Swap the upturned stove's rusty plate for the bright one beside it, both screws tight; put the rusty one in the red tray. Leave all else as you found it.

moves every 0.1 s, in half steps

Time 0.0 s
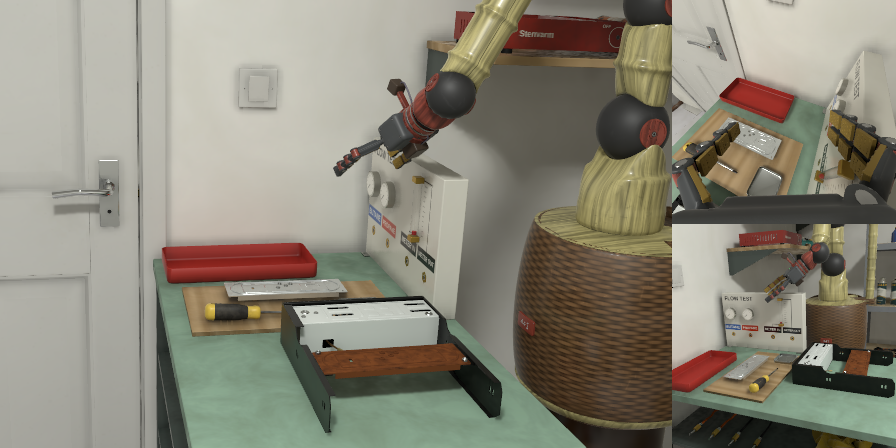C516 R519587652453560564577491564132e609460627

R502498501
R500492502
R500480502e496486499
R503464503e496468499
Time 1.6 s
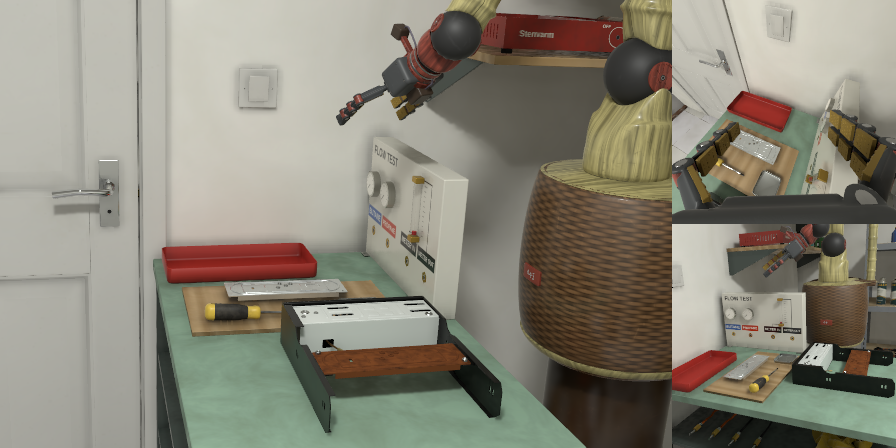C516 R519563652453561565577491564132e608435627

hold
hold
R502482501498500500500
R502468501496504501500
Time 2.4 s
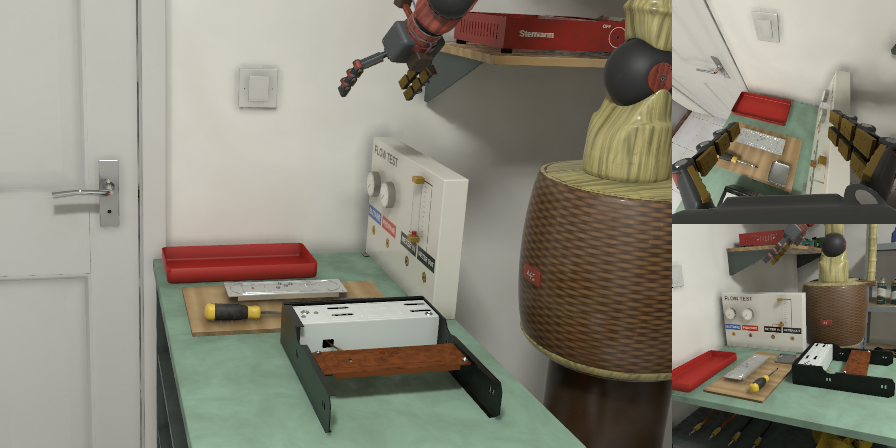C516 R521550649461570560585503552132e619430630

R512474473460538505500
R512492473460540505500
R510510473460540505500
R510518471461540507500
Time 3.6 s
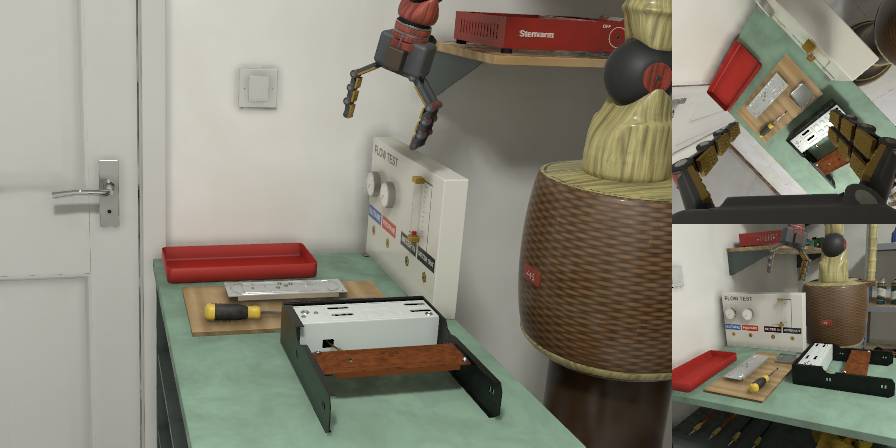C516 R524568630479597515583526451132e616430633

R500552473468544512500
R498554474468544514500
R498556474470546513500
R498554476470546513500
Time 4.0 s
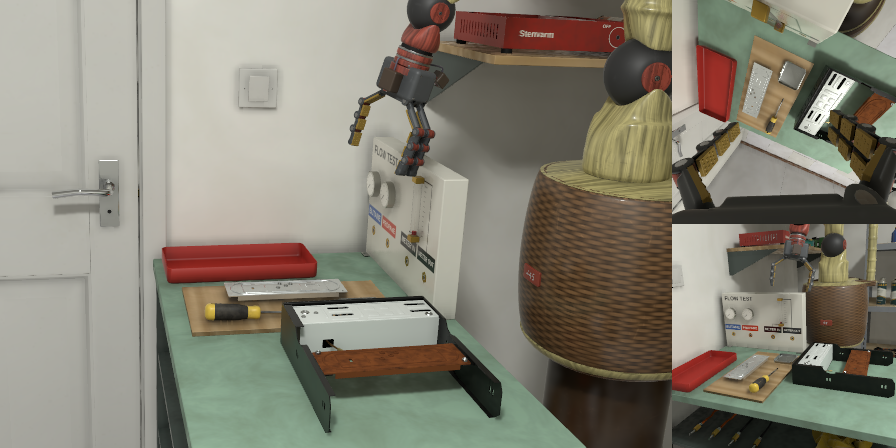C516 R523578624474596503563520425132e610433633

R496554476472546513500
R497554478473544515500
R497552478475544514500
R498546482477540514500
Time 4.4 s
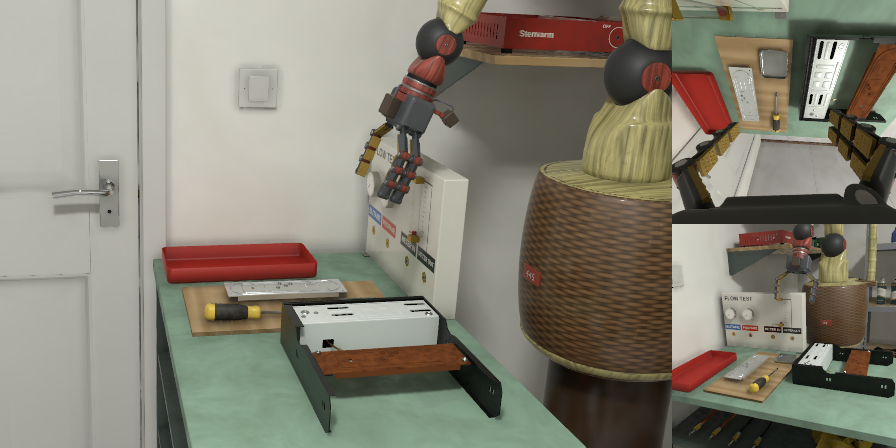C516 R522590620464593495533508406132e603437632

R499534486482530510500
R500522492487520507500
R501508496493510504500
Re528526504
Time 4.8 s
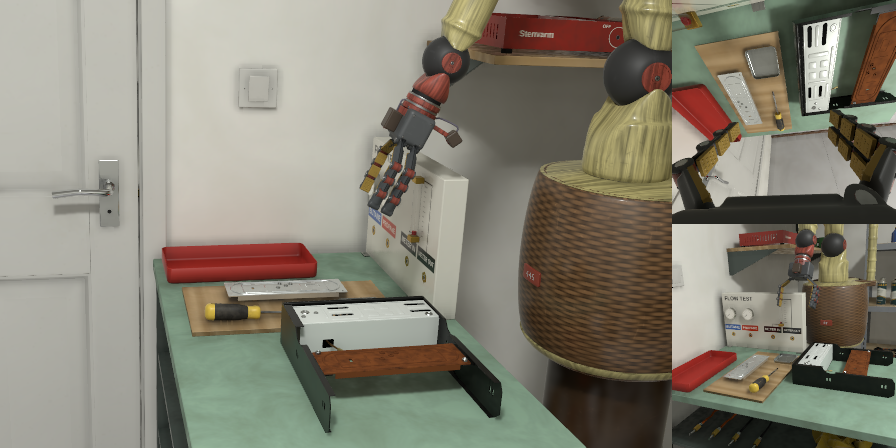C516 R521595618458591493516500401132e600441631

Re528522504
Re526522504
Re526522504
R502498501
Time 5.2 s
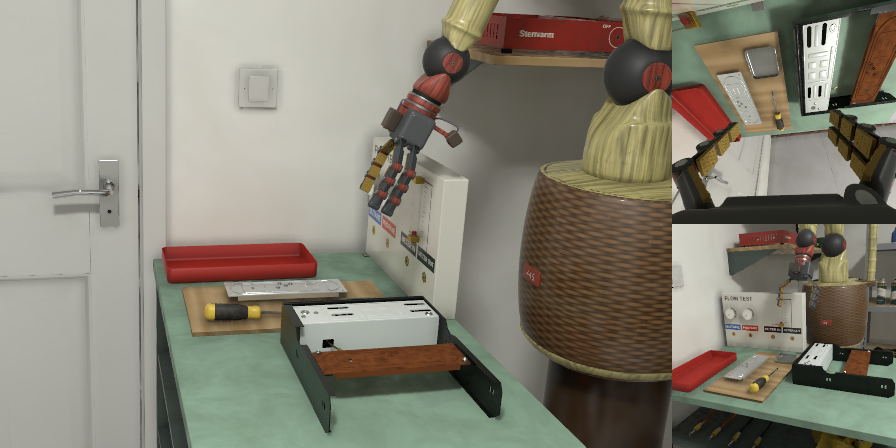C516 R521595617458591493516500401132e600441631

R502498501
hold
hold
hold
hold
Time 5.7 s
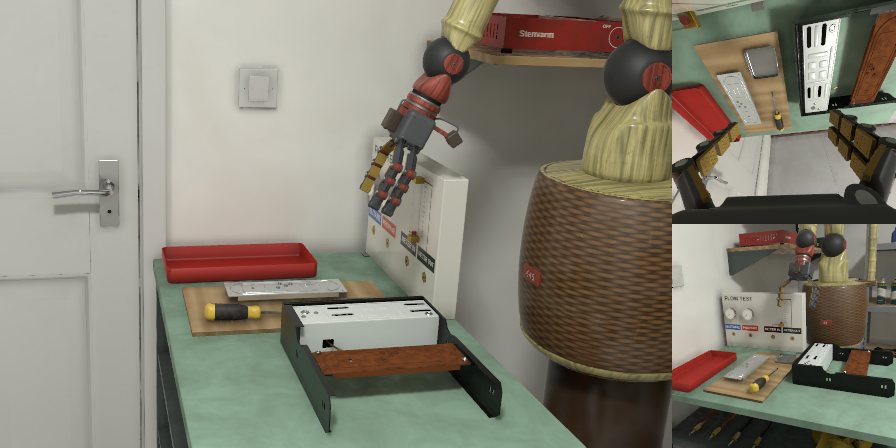C516 R521596617458591493516500401132e599441631

R488504501501500496496
R469514499502498491488
R447526500503498487500
R432534500504498483476
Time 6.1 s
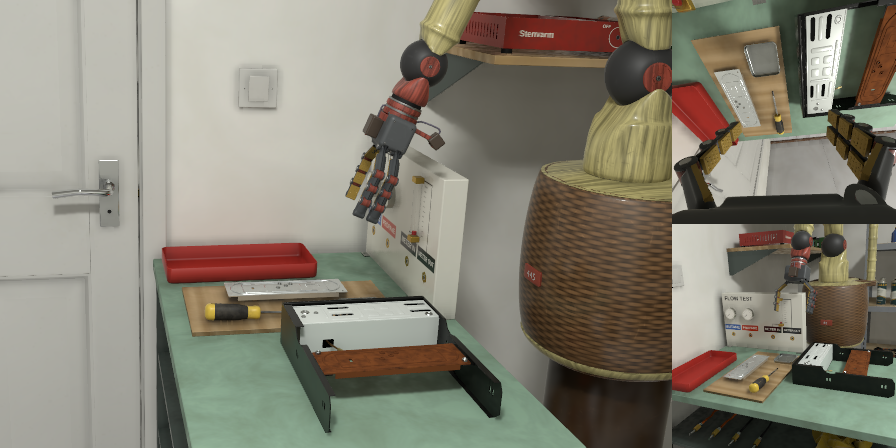C516 R513600617465594495517501401125e591444629

R417542497505498478500
R409546497507496478476
R407550497507496476500
R404548496505496476482
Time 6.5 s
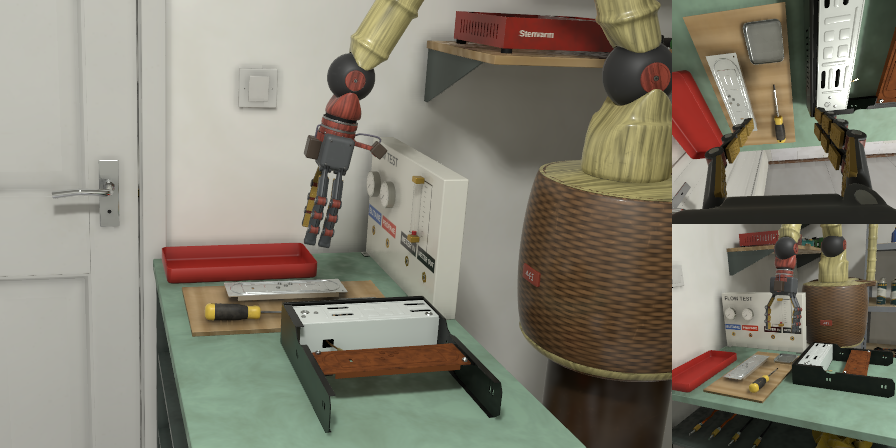C516 R493611615483599499520502402097e571457627

R402548494505496476500
R404550496505496476480
R407548497505496476500
R411546496503496479487
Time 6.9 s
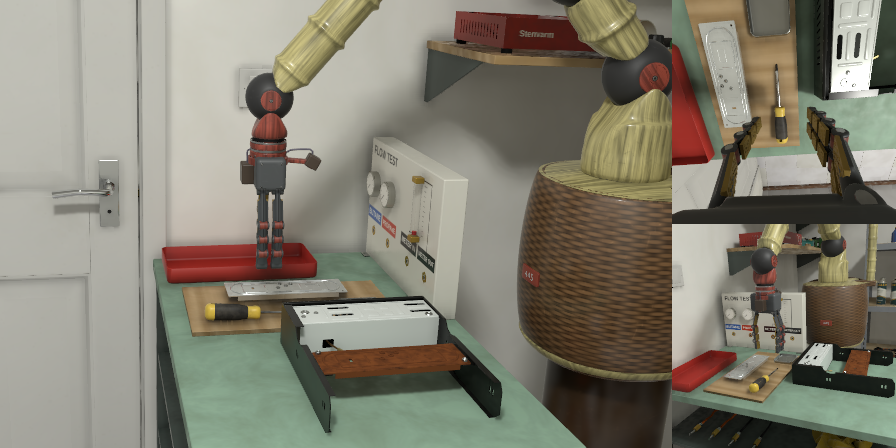C516 R472622614503600502524501403073e550477624

R417542495504496481500
R427538497504496483491
R444530497503498487500
R463526499500500492500
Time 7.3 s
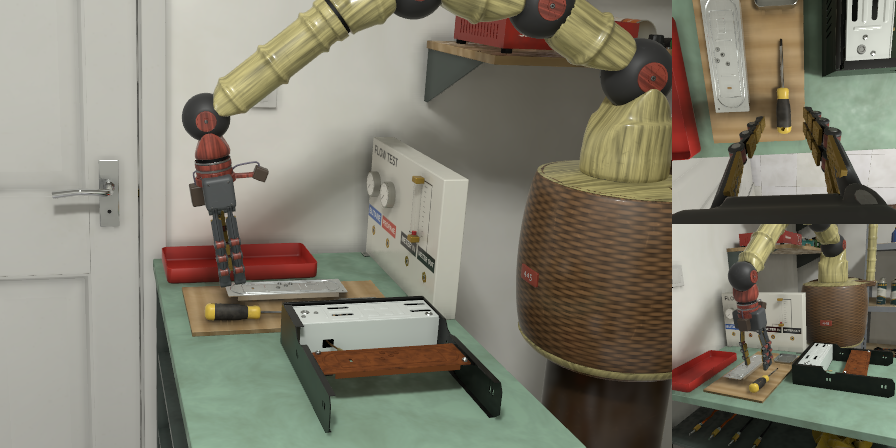C516 R458630613516599505526500403062e536501623

R482522500500500498500
R494520501500498500500
R502518501
R504518501
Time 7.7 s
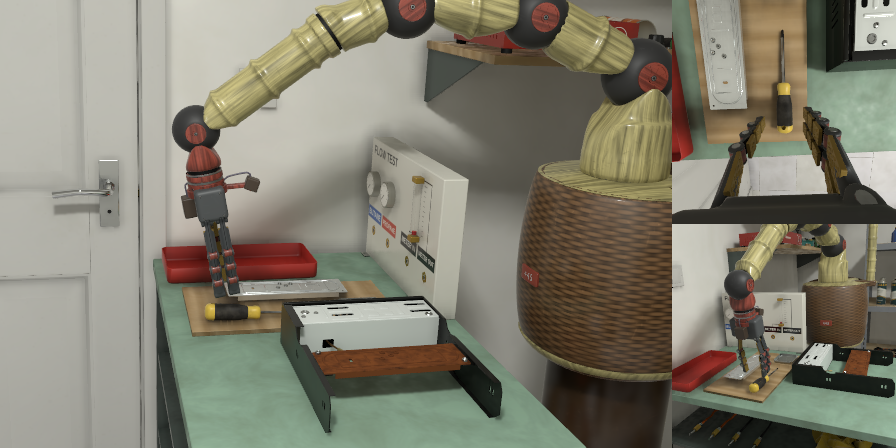C516 R456635613517598505527500404062e534510623

R504512501
hold
hold
hold
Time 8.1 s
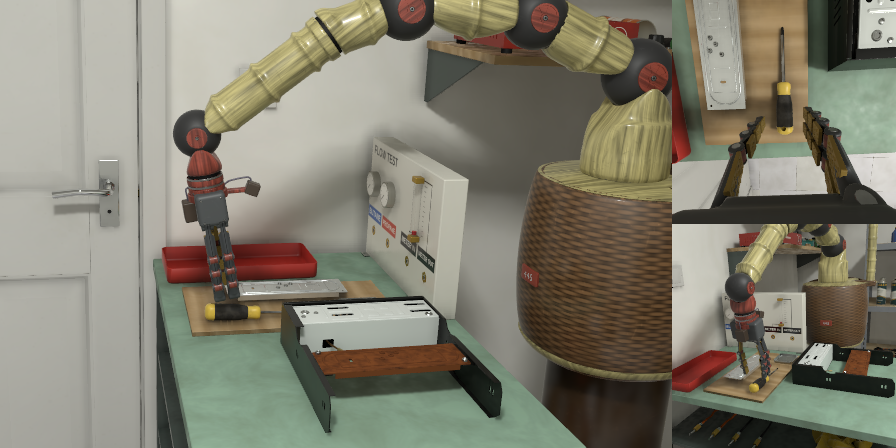C516 R456636613517598505527500404062e533511623

hold
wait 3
R504494501
R504492501
hold
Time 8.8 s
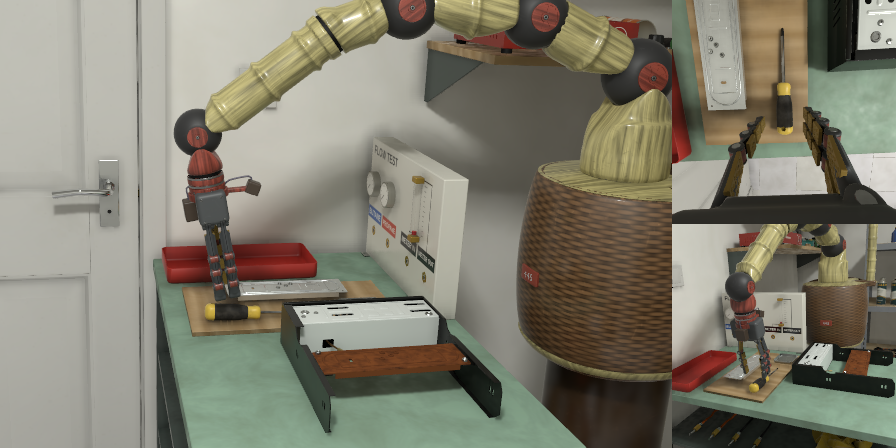C516 R457636613517598505527500404062e534510623

R504496501
hold
R504496501500500500496
R504504501
R506518501500502500492
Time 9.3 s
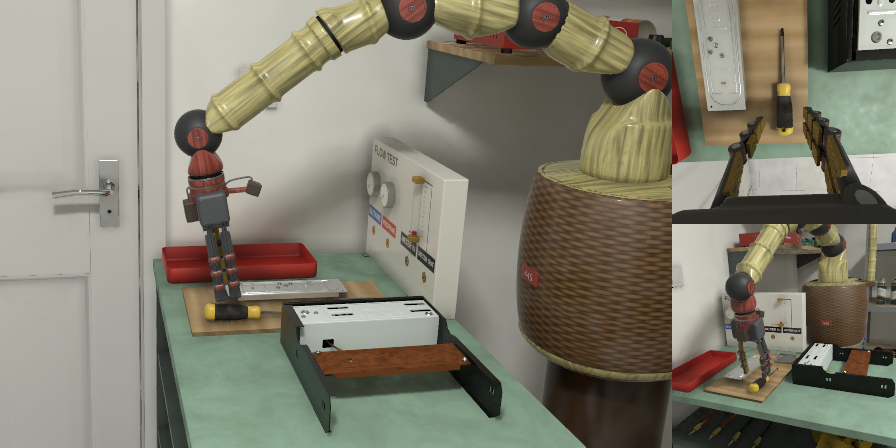C516 R457637613517598505527500404061e534510623

R509530502
R509536502500502500492
R509534502
R508528500500500502495
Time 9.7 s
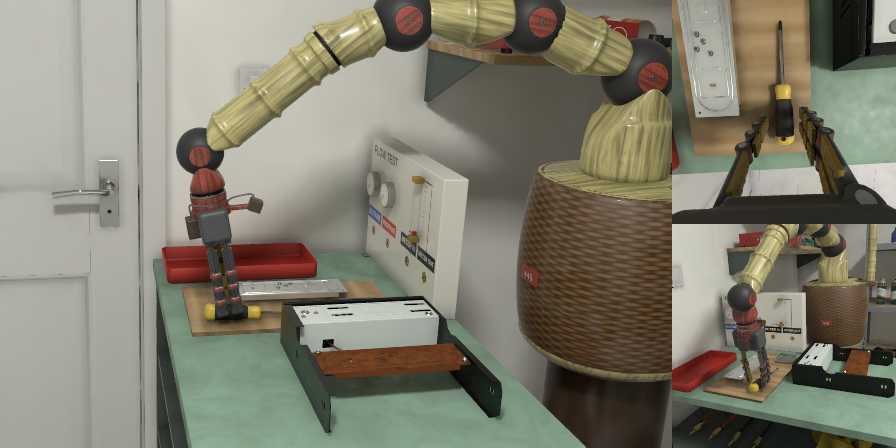C516 R458645613517598504525500403049e533515623

R506520501
R506516501
R504508501
hold
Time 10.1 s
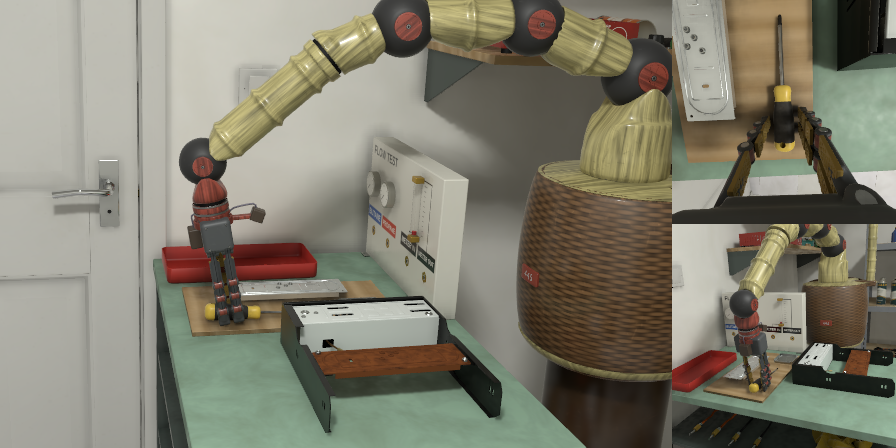C516 R459648613517598505526500403046e532518623

R502496501
R502496501500500500484
hold
hold
hold
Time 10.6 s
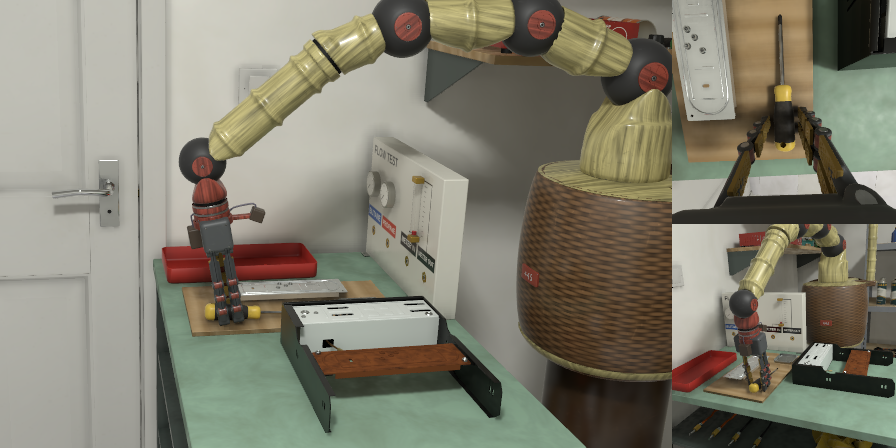C516 R459648614517598505526500403046e532518623

hold
hold
hold
hold
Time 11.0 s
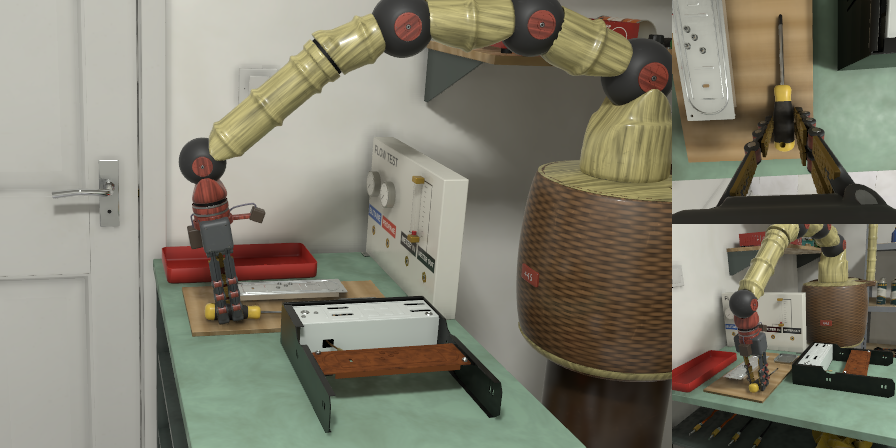C516 R459648614517598505526500403033e532518623

hold
R504496501500500500497
R504496501500500500497
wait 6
R498480511498508509500
R495464522496516517500
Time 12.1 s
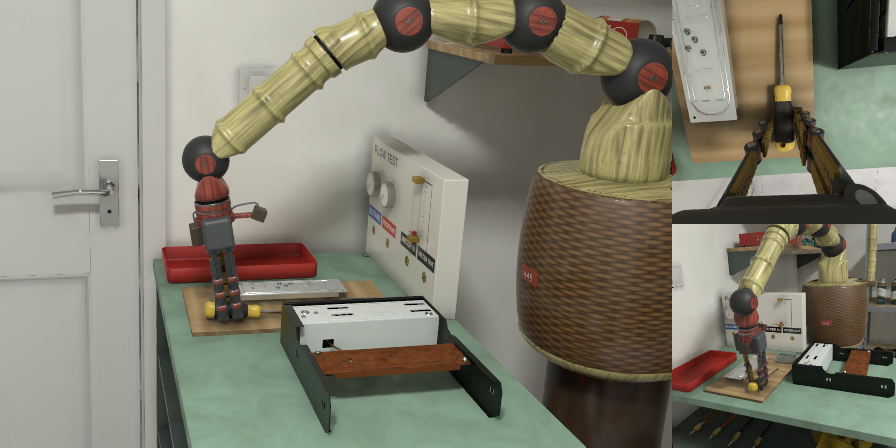C516 R458647615513599503522500402033e533515623

R496448536498528525500
R507444546501536529500
R516448550504542528500
R526456551508546525500
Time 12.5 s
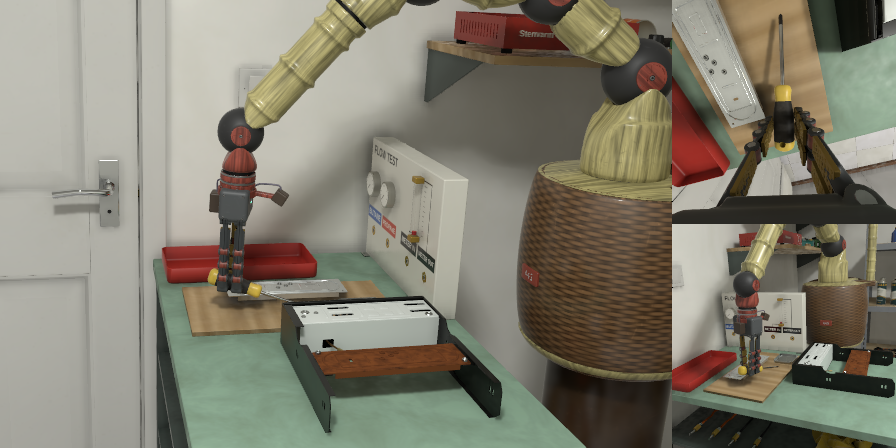C516 R460637624494600504494503400033e540496629

R531464552509546522500
R529464553507546523500
R530464550507548521500
R534462548509548522500
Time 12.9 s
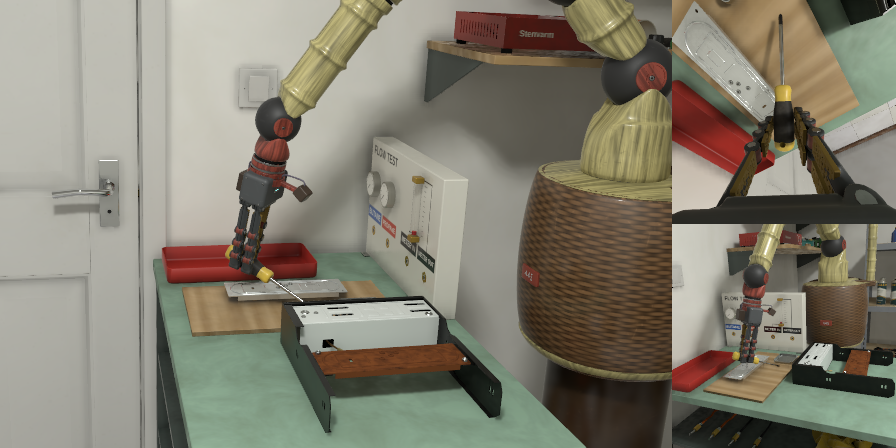C516 R466630635480597513460504408033e548483631

R536462539511546522500
R539462528516542523500
R545462516522540522500
R548462505526540523500
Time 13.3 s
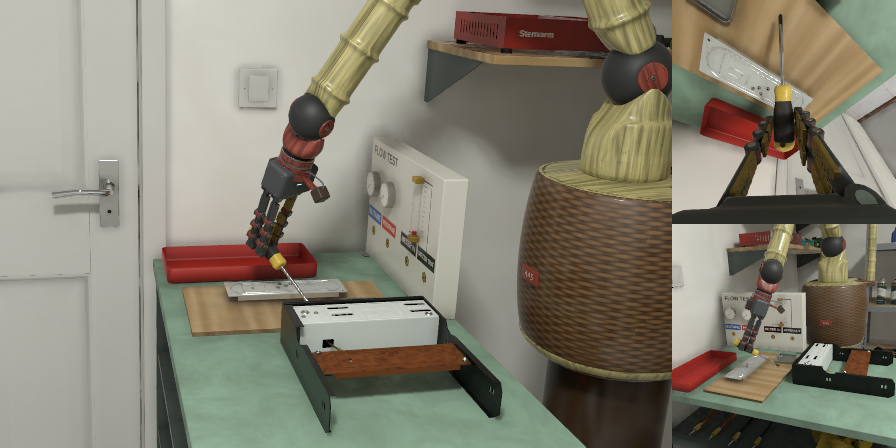C516 R474623641470590531434504425033e558478629

R551462496528540524500
R552462492533536527500
R550464484536532529500
R548466476538526530500
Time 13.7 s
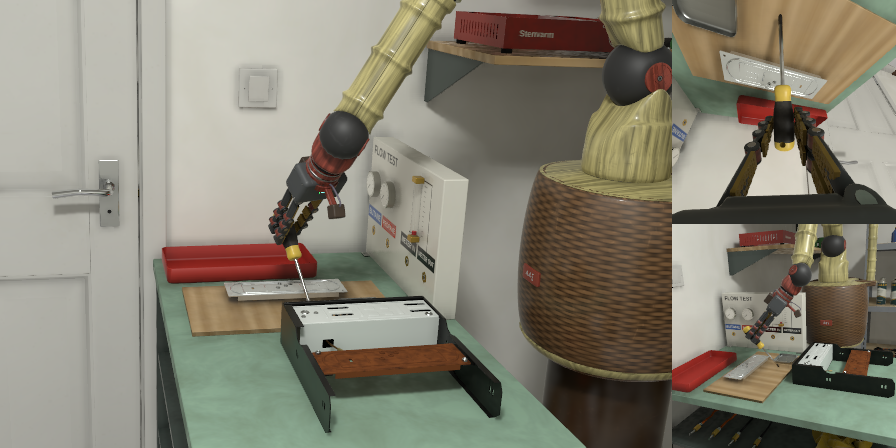C516 R485616638465574558416503445033e569480618

R543472465539518528500e507544426
R539480458541510527500
R534484451543504525500
R533486449542500523500
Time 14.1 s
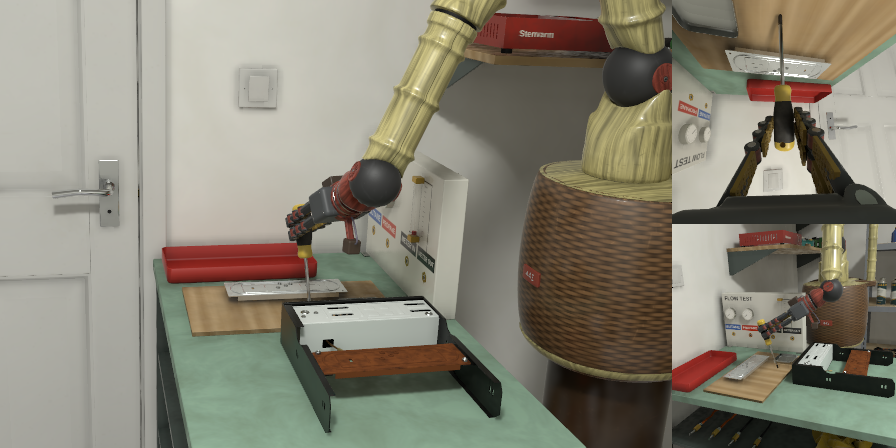C516 R493612629457547577413501451033e572489604

R527492457534500521500
R520502471524500515500
R509508486514500507500
R503514497
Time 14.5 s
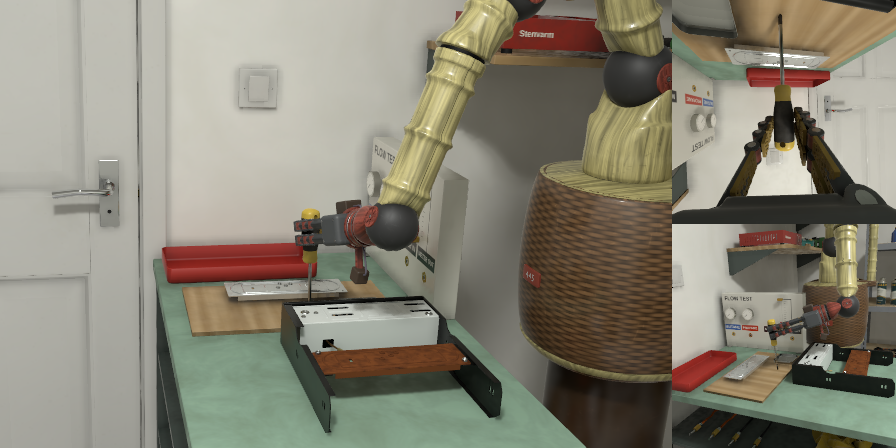C516 R496613623454531583413500452033e571500594

R502510501
hold
R502504501500498500497
hold
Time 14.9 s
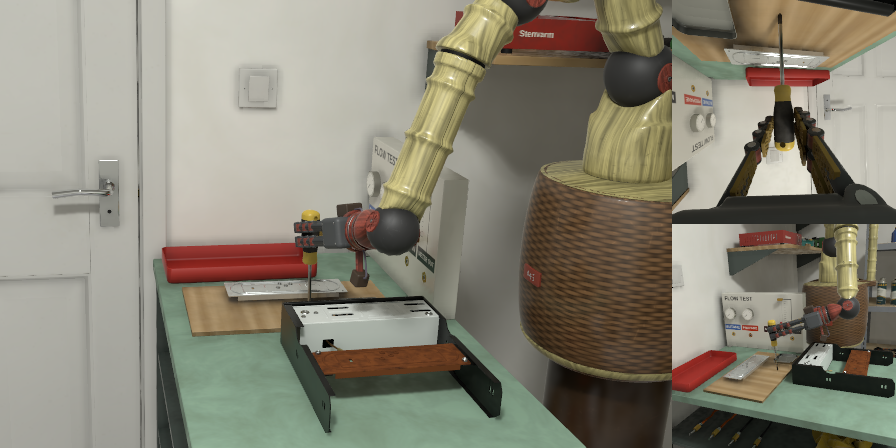C516 R496614623453530583413500451033e571501593

hold
R501504504498500499500
hold
hold
hold
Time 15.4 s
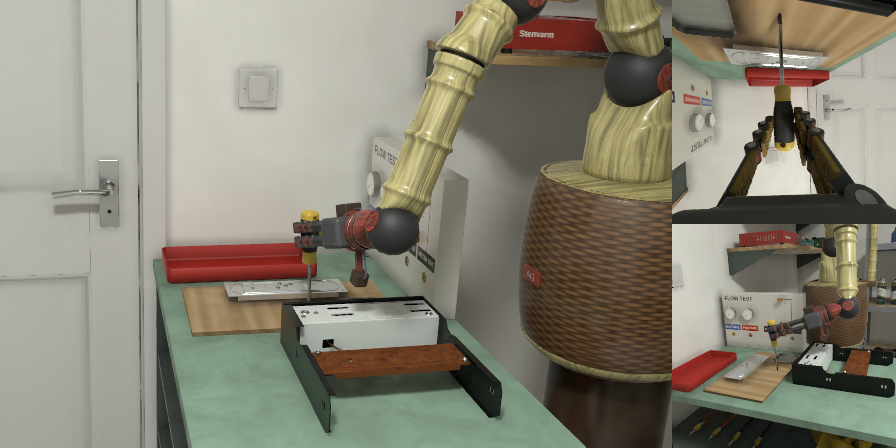C516 R496614623453530583413500451033e571501593

R511506493
R516506482
R519508475
R519510475497500497506
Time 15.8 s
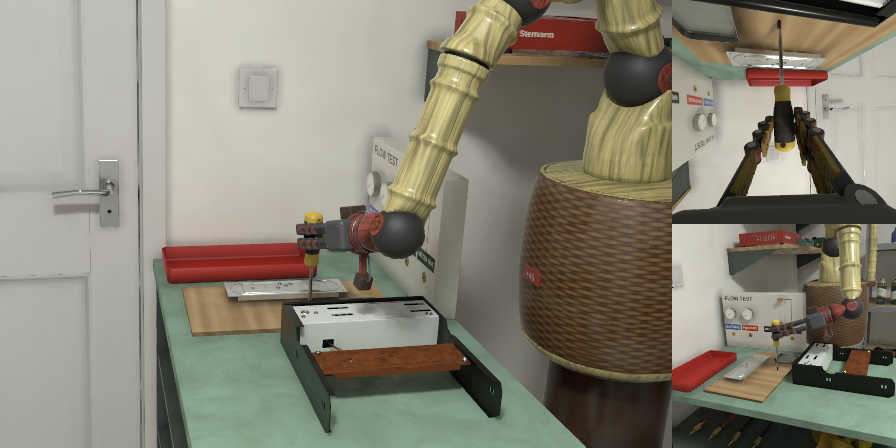C516 R498614619453529583413499451033e572502591

R519510477
R518510479
R518510479493502496500
R516508482488502493500
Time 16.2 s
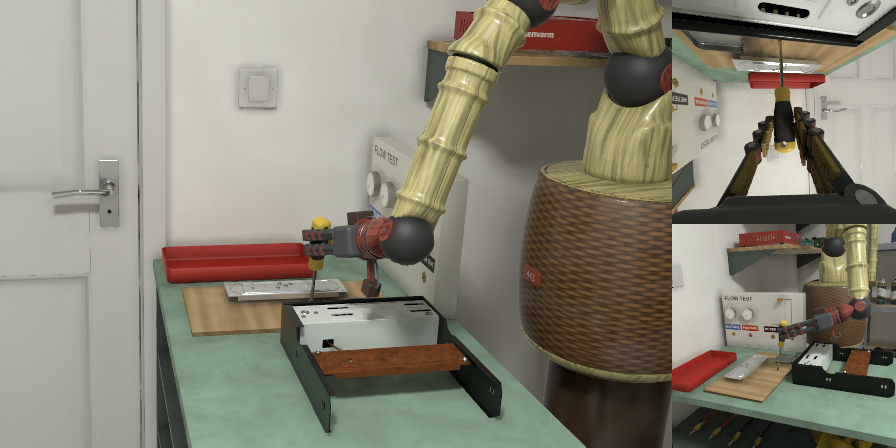C516 R501615613453531583413500451032e574502588

R512506491481500488500
R509502502474500486500
R504500507472500484500
R504500507471500482500
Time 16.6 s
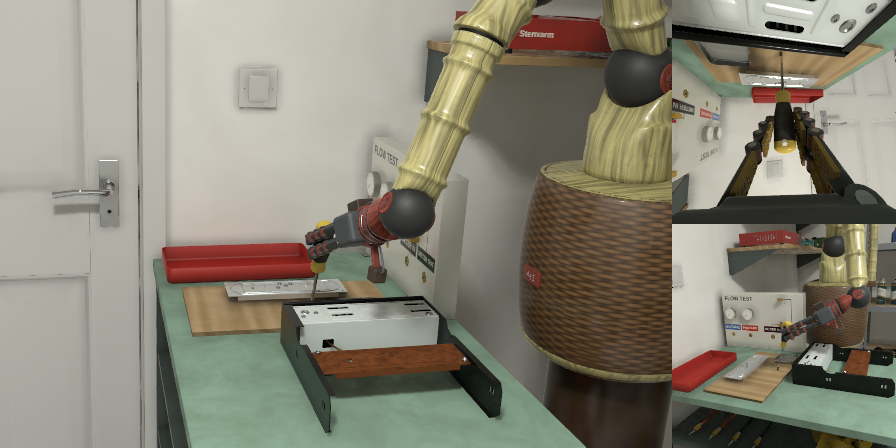C516 R502615612456547576413499451032e577493592

R503502505471500482500
R501502506472502484500
R501502506472502484500
R501504506472500484500
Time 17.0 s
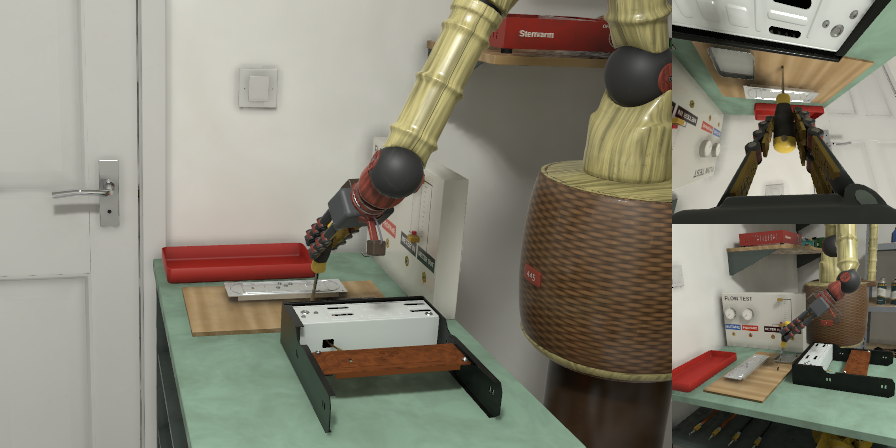C516 R502614612463566566413500451032e578483599

R502504508472498484500
R502504508472500484500
R504502507472500484500
R504504507471500482500
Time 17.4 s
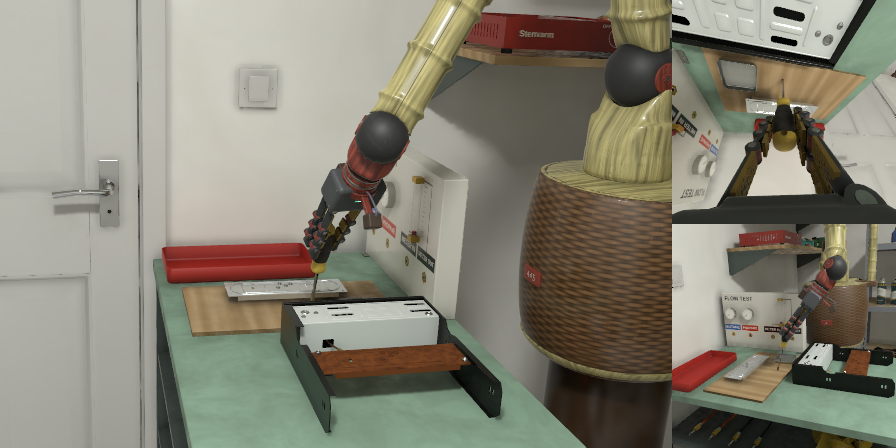C516 R501614612471581551413500451032e578475606

R504504507471500482500
R502504510471500482490
R502504510472500484500
R504504507472500484500
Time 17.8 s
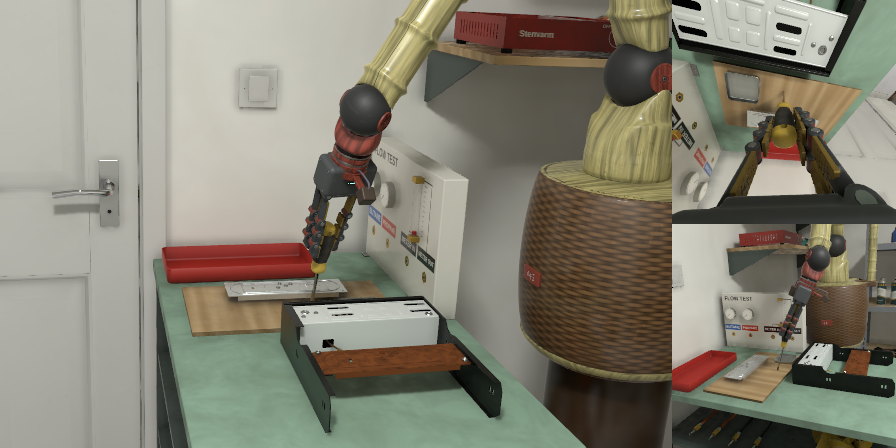C516 R501614613481592534413500451031e577469613

R504502507474500486500
R501502506478500487500
R503502505486500491500
hold
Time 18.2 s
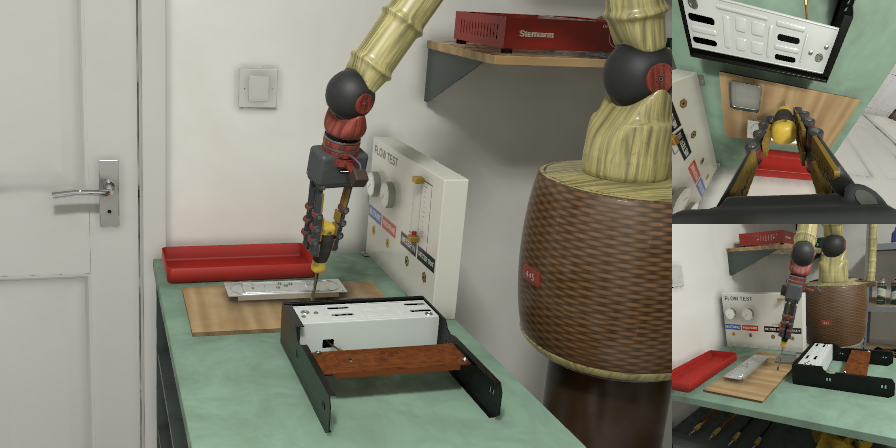C516 R501614614488597520413500451031e574466619

hold
R504502501500500498500
hold
hold
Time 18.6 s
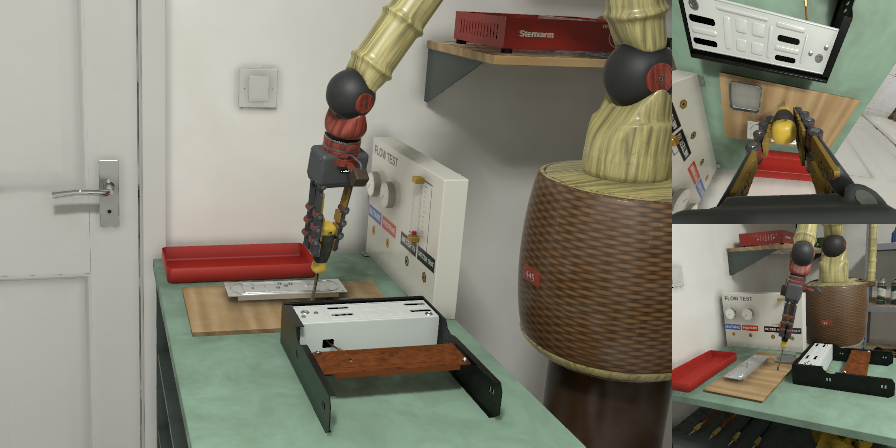C516 R501614614488597520413500451031e574466619

hold
R505484503
R506466501498500499500
R512442489493506497500
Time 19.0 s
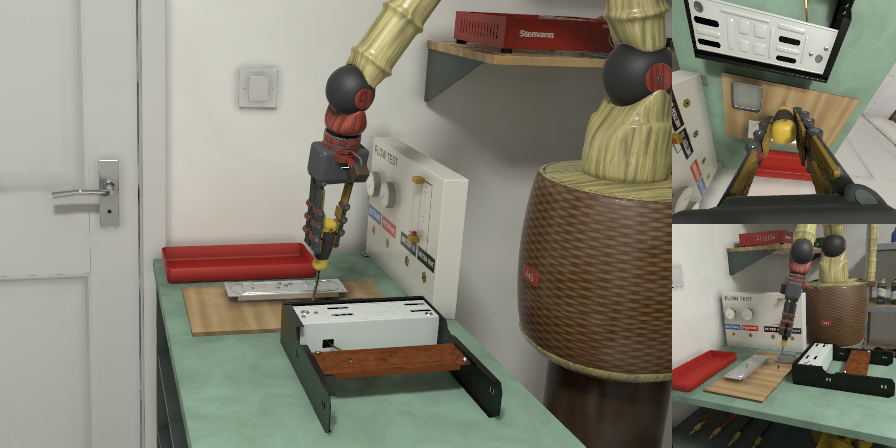C516 R501611614489597520413500451031e576464619

R529432475486512495500
R543424457480520494500
R554422442475526491500
R564432432477532489500
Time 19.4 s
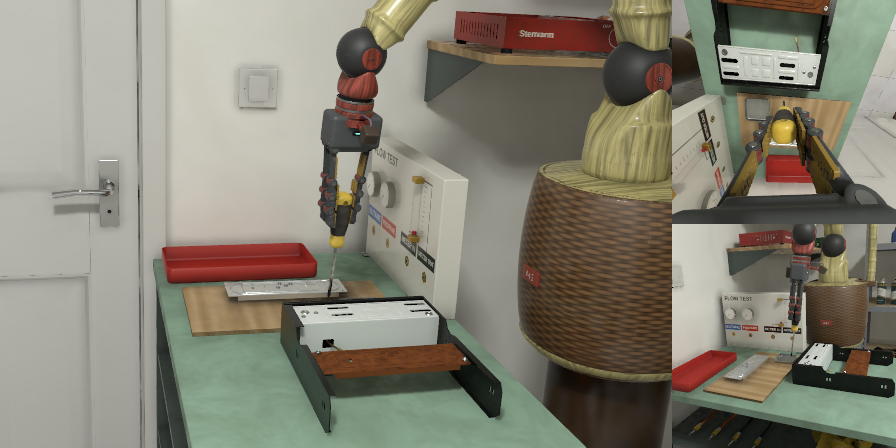C516 R509597605494599508407497463031e586454621

R570448424481536490500
R576470421490540492500
R579486418495542495500
R581494415498542499500
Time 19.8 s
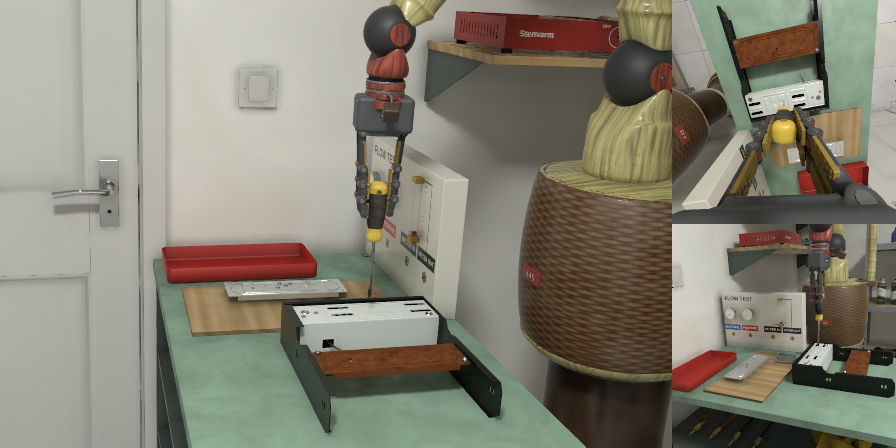C516 R524590589499600501400499491031e595448618

R581496415498542499500
R583496417498542499500
R582496419498542499500
R580498420498540499500
